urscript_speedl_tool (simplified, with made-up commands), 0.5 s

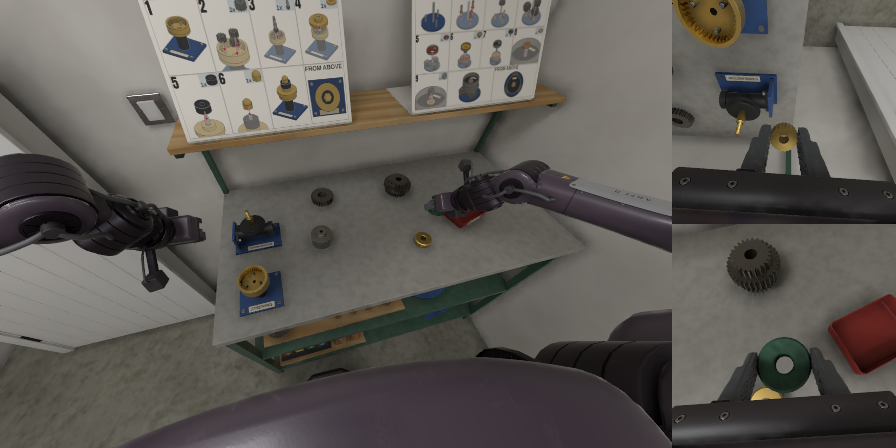R 324 521 492, -8 81 58, 99 0 13, 56. L -328 418 297, -12 85 51, -98 -2 -20, 28. Base. Head -12 51. Camera 1498, 0 78 63, 100 0 0

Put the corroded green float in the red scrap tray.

right: speedl(in_tool([-0.024, 0.206, 0.013, -0.14, 0.00, 0.19]), a=5)
right: rq_move(139)
left: speedl(in_tool([0.000, -0.001, 0.000, 0.00, 0.00, 0.00]), a=5)
left: rq_move(217)
set_base([0.000, 0.000, 0.000])
set_head([0.00, 0.00])
